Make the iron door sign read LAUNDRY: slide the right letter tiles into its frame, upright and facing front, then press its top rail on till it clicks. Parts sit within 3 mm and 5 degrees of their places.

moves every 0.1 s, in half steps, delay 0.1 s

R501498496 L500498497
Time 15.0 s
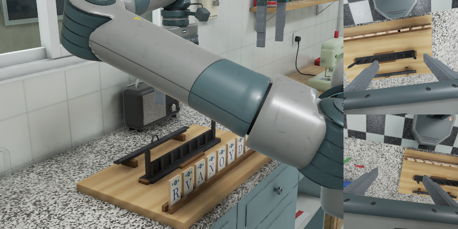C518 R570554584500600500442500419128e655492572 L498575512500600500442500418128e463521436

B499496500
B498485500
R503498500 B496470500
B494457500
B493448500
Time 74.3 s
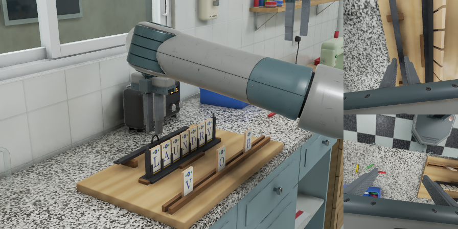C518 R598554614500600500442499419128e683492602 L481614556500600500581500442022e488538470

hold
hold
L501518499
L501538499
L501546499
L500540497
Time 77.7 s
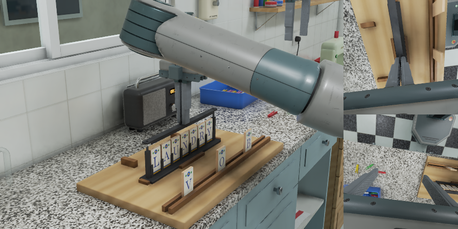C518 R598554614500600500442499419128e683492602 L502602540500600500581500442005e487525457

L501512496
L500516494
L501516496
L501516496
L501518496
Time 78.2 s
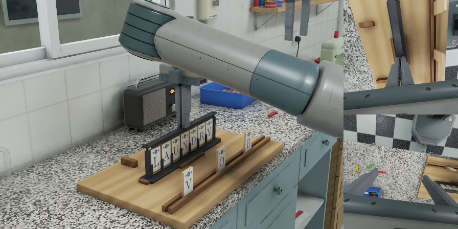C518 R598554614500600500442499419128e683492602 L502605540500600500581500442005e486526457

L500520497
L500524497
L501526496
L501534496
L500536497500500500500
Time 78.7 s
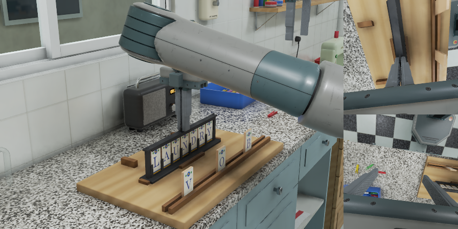C518 R599553613499600500442499419128e683492602 L502607540500600500581501442005e486528457

L500536497
hold
hold
L500522494
L500508494
L500500494
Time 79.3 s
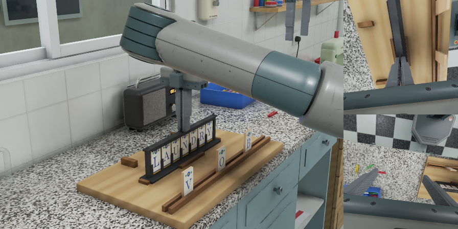C518 R599554613500600500442499418128e682492602 L503607540499600501581501442005e485528457

L500494494
hold
L500492497
hold
hold
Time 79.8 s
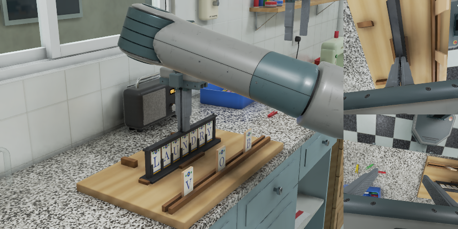C518 R598554614500600500442499419128e683492602 L503607540500600500581500442005e485528457

hold
L500494497500500500517
hold
hold
hold
L501492496
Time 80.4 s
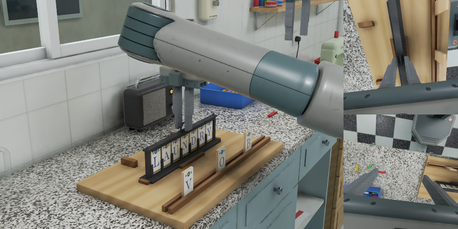C518 R598554614500600500442499419128e683492602 L502606540500600500581500442022e486528457

L501472496
L505444494
L512414490e515454489
L529402478e519442482
L551408460
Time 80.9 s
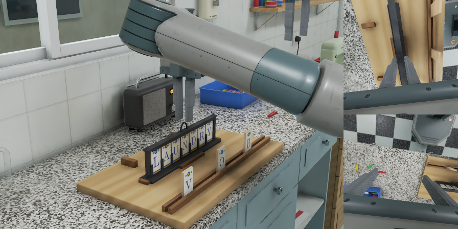C518 R598554614500600500442499419128e683492602 L503597539500600500581500442022e487524456

L562426451
L560446452
L547466464
L527482479
hold
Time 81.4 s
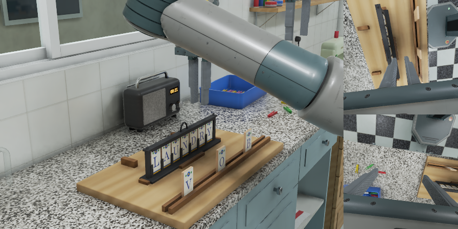C518 R598554614500600500442499419128e683493602 L514585532500600501581501442022e489514450

hold
L501498496
hold
hold
hold
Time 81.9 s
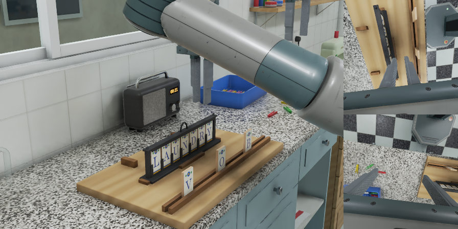C518 R598554614500600500442499419128e683493602 L515584531500600500581500442022e490514450

hold
hold
hold
hold
hold
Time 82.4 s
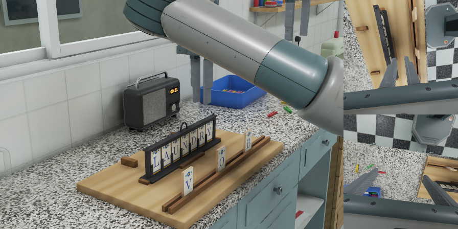C518 R598554614500600500442499419128e683493602 L515584531500600500581500442022e490514450

done
